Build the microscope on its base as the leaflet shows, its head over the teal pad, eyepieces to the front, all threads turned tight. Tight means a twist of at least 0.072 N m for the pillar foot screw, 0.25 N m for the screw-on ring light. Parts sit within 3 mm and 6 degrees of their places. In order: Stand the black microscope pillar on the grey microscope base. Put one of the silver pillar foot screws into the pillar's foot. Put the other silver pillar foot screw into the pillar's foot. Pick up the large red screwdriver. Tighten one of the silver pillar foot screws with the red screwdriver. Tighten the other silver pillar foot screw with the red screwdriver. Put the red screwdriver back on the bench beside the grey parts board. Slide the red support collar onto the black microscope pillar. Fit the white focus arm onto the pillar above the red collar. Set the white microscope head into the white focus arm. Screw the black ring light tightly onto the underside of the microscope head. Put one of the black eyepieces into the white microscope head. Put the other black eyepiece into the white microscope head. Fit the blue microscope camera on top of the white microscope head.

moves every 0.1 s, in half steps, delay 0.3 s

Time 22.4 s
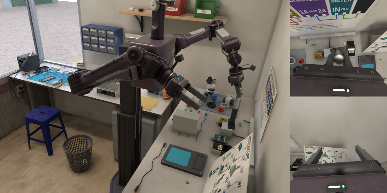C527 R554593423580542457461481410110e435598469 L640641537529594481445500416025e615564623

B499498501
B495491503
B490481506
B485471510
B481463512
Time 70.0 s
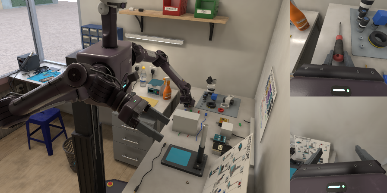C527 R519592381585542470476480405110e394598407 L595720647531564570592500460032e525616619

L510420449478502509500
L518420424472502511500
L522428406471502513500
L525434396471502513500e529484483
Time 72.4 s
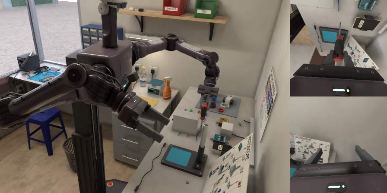C527 R519593381586542470476481405110e394597407 L586659524479582446593500464032e542584606

L404550472470504510500
L428544482475502510500
L455536491480500508500
L479530498487500503500
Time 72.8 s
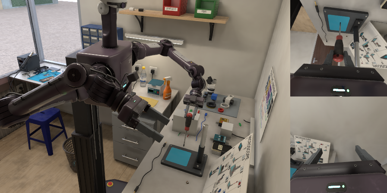C527 R519592381586542470476481405110e394597407 L564669514470563428592500461032e535596615

L493526501
L497514501
hold
hold
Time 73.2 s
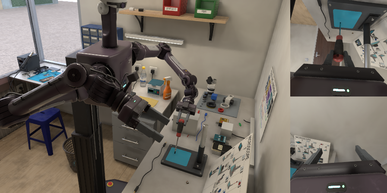C527 R519593381585542470476481405110e394597407 L556677512466552422592500460032e531602618

hold
hold
L498500504
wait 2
L499498502
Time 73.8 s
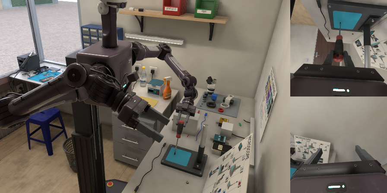C527 R519592381585542470476481405110e394597407 L555678512466552422592500461032e532603617

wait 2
L499498502500500500508
hold
L497498501
L497498501502500501500
L497500501512500495500
L497500501523500489500
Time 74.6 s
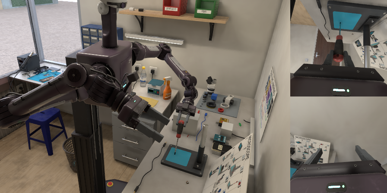C527 R519593381585542470476481405110e394597407 L556678512466552422592500461032e532603617

L497502501531500487508
L499502502534500486500
L499500502536502487500e525478477
L499498502536500487500
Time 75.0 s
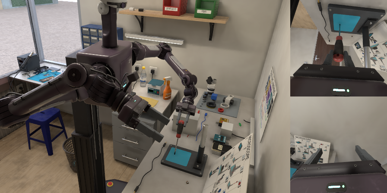C527 R519592381585542470476480405110e394597407 L556678512469560427592500461033e532601617

L499498502534500486500
L499500502532500485500
L496500503532500485500
L496498503529500487500e534478454
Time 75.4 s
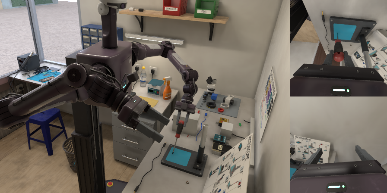C527 R519593381585542470476481405110e394598407 L556679512476581446592501461033e537597613

L499498502517500493500
hold
hold
hold
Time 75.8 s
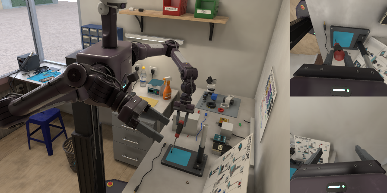C527 R519593381585542470476481405110e394597407 L556679513486593467592500461033e544593604

hold
hold
L497498501500500500490
hold
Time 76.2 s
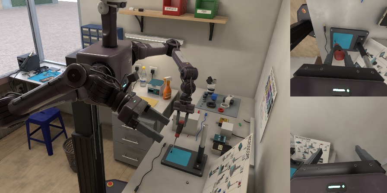C527 R519593381586542470476480405110e394597407 L556679513487594469592500461033e544593603

hold
L499498502
L499488502
L499474502
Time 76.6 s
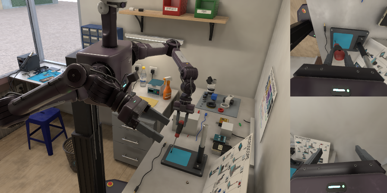C527 R519593380585542470476481405110e394597407 L556679513487594469592500461033e545593603

L499470502
L498472504
L496482503
hold
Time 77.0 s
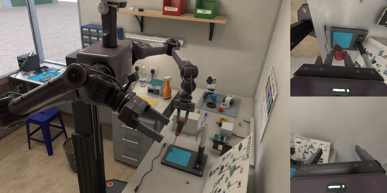C527 R519593381585542470476481405110e394597407 L556675513487594469592500461032e544592603

hold
hold
L496500491511500492500
L491502482521500481500
L489500477524500474500
